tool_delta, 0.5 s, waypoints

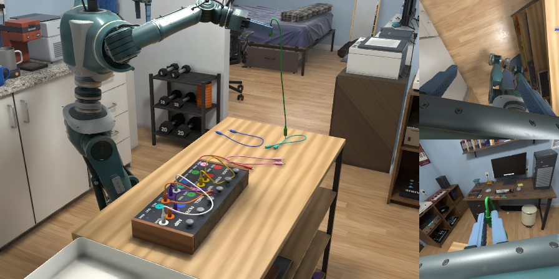R 186 267 1458, 96 25 -13, -13 1 -99, 11. L -303 349 2157, 0 100 0, 50 0 -87, 110. Base. Camera 1621, 0 41 91, 100 -1 0

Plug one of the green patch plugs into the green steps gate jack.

R500501499500500500490 L499500499500500500500 B376465506
